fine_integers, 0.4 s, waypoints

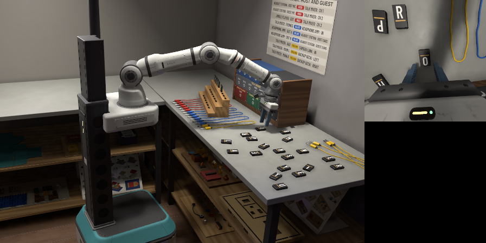R 674 -338 42, -13 4 -99, 20 98 1, 44. Base. Camera -636 -1766 796, 46 81 -38, 88 -48 3
67377,-33783,4222,-3064,-29916,-388,4371,0,0,0

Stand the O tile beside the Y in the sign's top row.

67069,-33602,1226,-2676,-29981,-340,4371,4,0,0
